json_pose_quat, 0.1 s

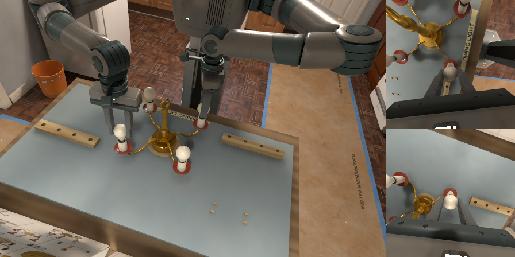R 648 -100 142, 1 -1 -100, 15 -99 1, 42. L 444 109 139, 0 0 -100, -95 -30 0, 42. Base. Camera 1111 212 757, -67 -13 -73, -30 95 10
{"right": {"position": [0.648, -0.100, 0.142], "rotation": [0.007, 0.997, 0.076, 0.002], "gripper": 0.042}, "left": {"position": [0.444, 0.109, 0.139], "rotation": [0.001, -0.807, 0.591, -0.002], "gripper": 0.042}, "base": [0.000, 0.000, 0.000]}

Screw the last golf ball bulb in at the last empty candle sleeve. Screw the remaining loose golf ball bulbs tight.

{"right": {"position": [0.648, -0.101, 0.139], "gripper": 0.034}, "left": {"position": [0.444, 0.110, 0.139], "rotation": [0.001, -0.808, 0.590, -0.001], "gripper": 0.034}}
